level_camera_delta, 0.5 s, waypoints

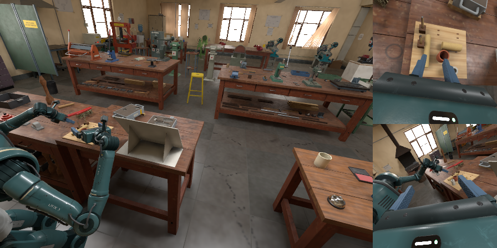R -455 465 692, -77 7 63, 63 20 75, 110. L -787 650 1032, 27 76 59, 93 -4 -37, 40. Base. Camera 788, 3 52 86, 100 -6 0

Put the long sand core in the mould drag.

R500500500 L498570547491488509500
